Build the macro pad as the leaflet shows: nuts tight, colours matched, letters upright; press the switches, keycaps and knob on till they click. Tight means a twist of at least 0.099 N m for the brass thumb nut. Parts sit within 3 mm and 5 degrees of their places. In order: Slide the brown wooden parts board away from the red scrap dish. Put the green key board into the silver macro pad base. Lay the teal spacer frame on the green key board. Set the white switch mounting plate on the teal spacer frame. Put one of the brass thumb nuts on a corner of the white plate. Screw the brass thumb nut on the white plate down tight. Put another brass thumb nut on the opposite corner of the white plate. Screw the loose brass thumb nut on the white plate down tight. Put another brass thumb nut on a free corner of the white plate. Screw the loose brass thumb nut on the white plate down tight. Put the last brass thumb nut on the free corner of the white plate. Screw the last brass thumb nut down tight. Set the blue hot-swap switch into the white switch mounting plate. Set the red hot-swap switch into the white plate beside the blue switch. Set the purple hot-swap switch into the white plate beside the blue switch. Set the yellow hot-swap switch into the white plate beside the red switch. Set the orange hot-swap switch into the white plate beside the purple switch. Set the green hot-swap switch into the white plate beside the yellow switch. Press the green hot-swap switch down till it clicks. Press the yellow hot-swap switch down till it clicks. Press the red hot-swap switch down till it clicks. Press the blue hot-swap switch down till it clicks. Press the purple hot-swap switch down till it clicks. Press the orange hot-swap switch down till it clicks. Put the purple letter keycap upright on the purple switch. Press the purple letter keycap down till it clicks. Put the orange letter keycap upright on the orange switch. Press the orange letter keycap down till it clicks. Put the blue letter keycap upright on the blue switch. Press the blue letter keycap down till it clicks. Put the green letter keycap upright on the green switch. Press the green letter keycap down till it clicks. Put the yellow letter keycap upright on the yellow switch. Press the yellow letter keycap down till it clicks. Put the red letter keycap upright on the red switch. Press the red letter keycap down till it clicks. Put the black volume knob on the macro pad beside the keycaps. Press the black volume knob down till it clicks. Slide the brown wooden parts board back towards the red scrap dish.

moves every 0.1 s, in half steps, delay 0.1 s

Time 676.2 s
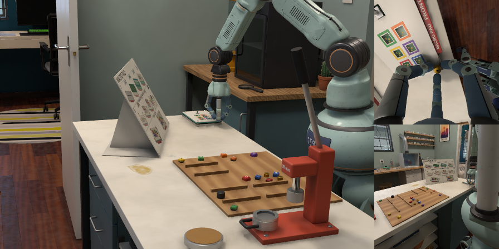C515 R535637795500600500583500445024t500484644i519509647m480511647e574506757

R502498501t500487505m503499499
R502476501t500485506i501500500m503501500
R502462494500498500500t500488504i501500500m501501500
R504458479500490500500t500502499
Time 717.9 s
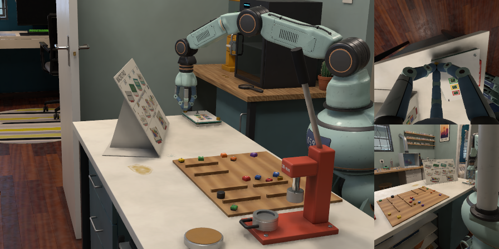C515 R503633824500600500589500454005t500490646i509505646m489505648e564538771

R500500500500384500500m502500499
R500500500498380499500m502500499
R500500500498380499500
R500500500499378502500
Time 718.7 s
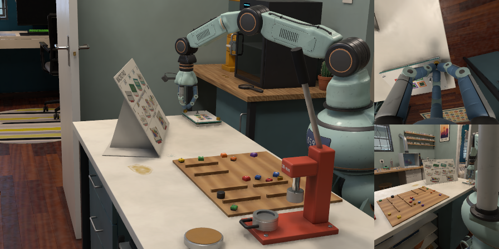C515 R503632824500600500536500593004t500490646i509505646m490505647e564538771

R500502500500378500500
R500500500499380502500
R500500500498382499500
R502502501498380499500
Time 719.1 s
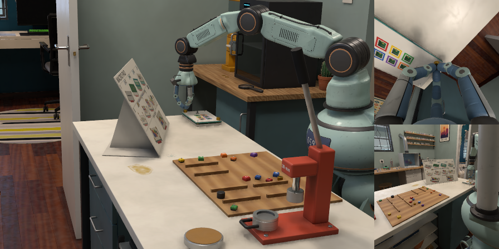C515 R503632823500600500449500586004t500490646i509505646m490505647e564538771

R500502500500380500500
R500500500500382500500
R500500500498378499500
R500500500498380499500
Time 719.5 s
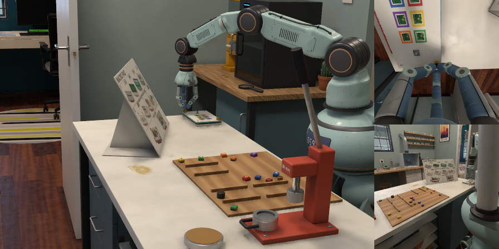C515 R503632824500600500401500513004t500490646i509505646m490505647e564538771

R500500500500382500500
R500500500499380502500
R500500500498382499500
R500502500500380500500
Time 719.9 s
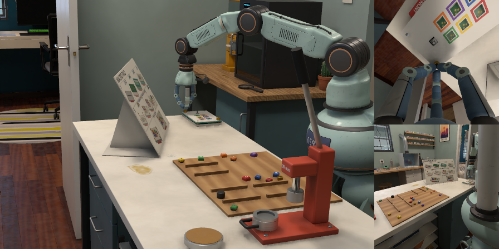C515 R503632824500600500428500431004t500490646i509505646m490505647e564538771

R500502500500380500500
R500500500500380500500
R500500500498382499500
R500500500498388499500
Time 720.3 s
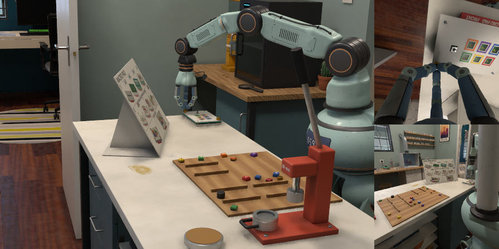C515 R503633824500600500509500400004t500490646i509505646m490505647e564538771

R500500500499432502500
R500500500
R500500500500496500500
hold
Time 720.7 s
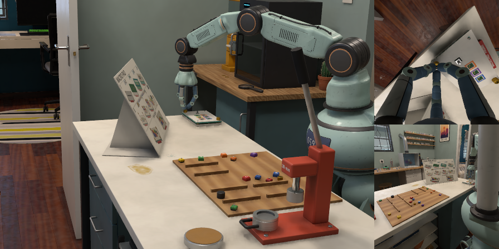C515 R503633824500600500559500419004t500490646i509505646m490505647e564538771

hold
R500512500
R500520500500508500500
R500516500500550500500
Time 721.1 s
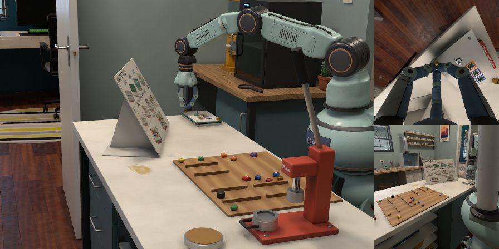C515 R503633824500600500559500419004t500490646i509505646m490505647e564539771

R500510500502594501500m501499500
R500510500500616500500t500499501i499501501
R500510500500622500500
R501510503501620498500
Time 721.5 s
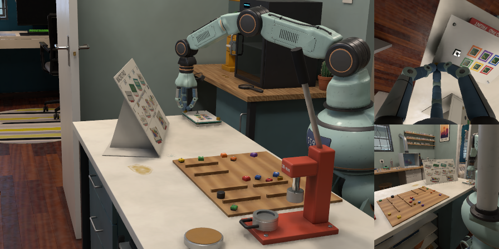C515 R503634823500600500504500400004t500490646i510504646m491506647e564539771

R499510502501622498500
R500510500500622500500
R502510501500624500500i498502500
R501510503500624500500m500498499
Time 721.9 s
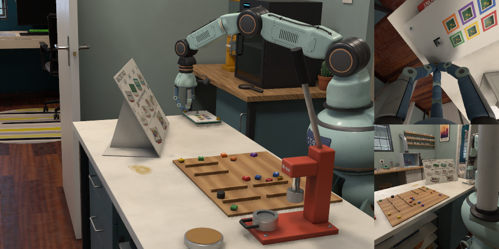C515 R503634823500600500426500433004t500490647i509504647m491506647e564539771

R501510503501622498500
R502510501501622498500
R502510501500622500500m501498500
R502510501500620500500
